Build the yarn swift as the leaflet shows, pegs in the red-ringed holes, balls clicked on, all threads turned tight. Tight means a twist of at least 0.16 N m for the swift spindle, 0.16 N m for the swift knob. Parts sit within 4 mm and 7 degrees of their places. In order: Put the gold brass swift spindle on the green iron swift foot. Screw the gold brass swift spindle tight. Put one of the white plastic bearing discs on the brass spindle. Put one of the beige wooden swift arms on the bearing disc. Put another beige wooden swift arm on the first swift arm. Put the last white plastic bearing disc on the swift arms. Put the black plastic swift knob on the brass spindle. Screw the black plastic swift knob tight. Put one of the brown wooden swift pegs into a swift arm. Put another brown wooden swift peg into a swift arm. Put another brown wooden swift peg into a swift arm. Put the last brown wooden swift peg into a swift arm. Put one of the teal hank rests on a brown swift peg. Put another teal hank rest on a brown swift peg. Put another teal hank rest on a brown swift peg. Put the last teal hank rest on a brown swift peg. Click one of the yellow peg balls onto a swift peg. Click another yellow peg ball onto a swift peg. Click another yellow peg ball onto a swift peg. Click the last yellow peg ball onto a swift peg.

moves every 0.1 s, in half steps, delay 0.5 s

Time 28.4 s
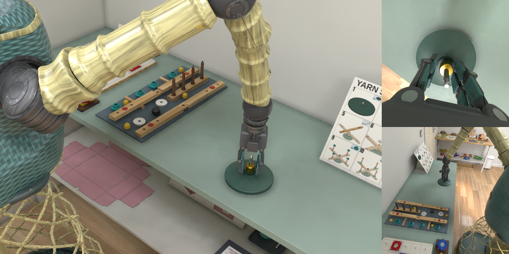C537 R553762554500600500600500498041e523600503

R498500500500392500500
R498500502500392500500e508532461
R498500502500394500500
R498500500500396500500e505528466
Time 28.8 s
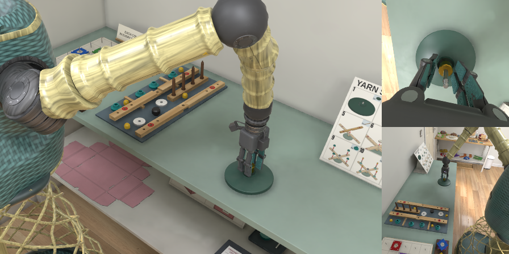C537 R554762554500600500566500575041e527608487

R500500500502398500500
R500500500502398500500e504526472
R500498502500398500500e503522476
R498498502500398500500
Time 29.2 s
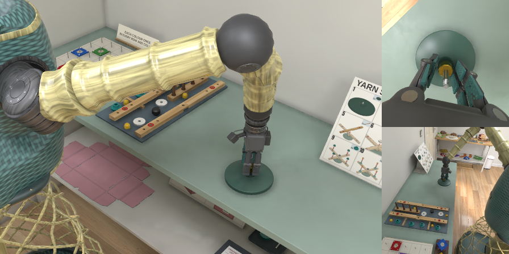C537 R554762554500600500480500598041e529617475

R498500500500398500500e503518482
R498500500500398500500
R500500500500398500500e501516480
R500498502502396498500
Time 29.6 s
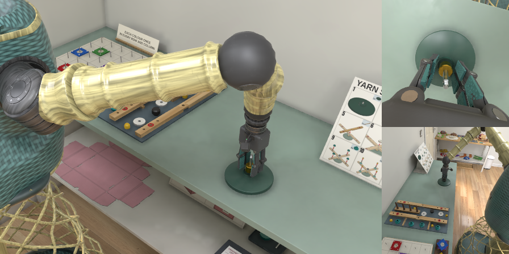C537 R554762554500600500423500563041e530622470

R500498502502396500500e501516482
R498498500500396500500
R498500500500398500500e501514490
R498500502500398500500
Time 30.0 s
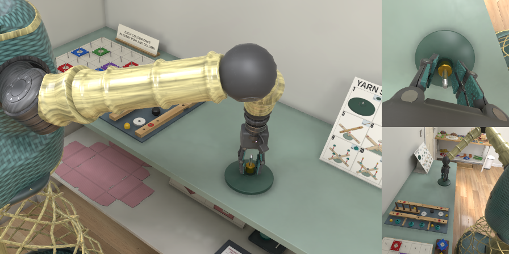C537 R554762554500600499402500482041e530627466

R500500500500424500500e501512492
R500498502500466498500
hold
R498500502500500500500
